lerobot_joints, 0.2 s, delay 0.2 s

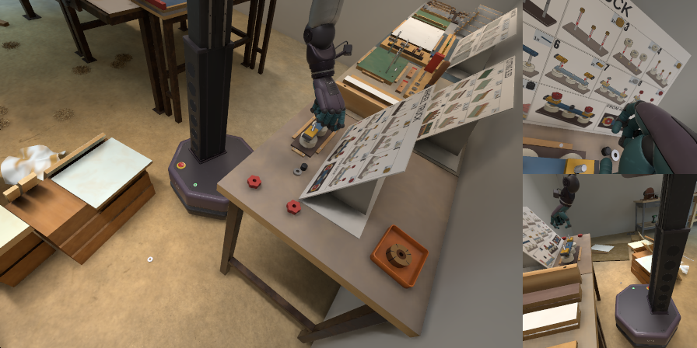R joints -1 62 2 114 11 -34 -4, 507 18 948, 0 0 -100, 99 -11 0, 23, tips 16 20 106, 17 72 107, 6 44 74, -10 40 66, -21 39 59. Torso joints 926. Base. Camera 794 -542 1412, -40 48 -78, 61 77 17
{"j1.pos": -0.6, "j2.pos": 62.0, "j3.pos": 1.9, "j4.pos": 114.3, "j5.pos": 10.6, "j6.pos": -33.6, "j7.pos": -3.6, "grip.pos": 24, "thumb_x.pos": 16.1, "thumb_y.pos": 19.6, "thumb_z.pos": 106.2, "index_x.pos": 16.7, "index_y.pos": 72.1, "index_z.pos": 107.5, "middle_x.pos": 6.1, "middle_y.pos": 43.7, "middle_z.pos": 74.0, "ring_x.pos": -9.8, "ring_y.pos": 40.2, "ring_z.pos": 65.9, "little_x.pos": -21.4, "little_y.pos": 39.1, "little_z.pos": 59.0, "t1.pos": 925.9, "forward.pos": 0.0, "left.pos": 0.0, "turn_left.pos": 0.0}

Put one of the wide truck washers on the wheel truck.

{"j1.pos": 5.9, "j2.pos": 74.4, "j3.pos": -1.3, "j4.pos": 99.7, "j5.pos": 13.2, "j6.pos": -31.2, "j7.pos": -0.3, "grip.pos": 23, "thumb_x.pos": 16.3, "thumb_y.pos": 20.9, "thumb_z.pos": 107.0, "index_x.pos": 15.9, "index_y.pos": 73.0, "index_z.pos": 107.2, "middle_x.pos": 6.1, "middle_y.pos": 43.5, "middle_z.pos": 74.7, "ring_x.pos": -9.8, "ring_y.pos": 40.2, "ring_z.pos": 65.2, "little_x.pos": -21.0, "little_y.pos": 39.1, "little_z.pos": 59.7, "t1.pos": 925.9, "forward.pos": 0.0, "left.pos": 0.0, "turn_left.pos": 0.0}
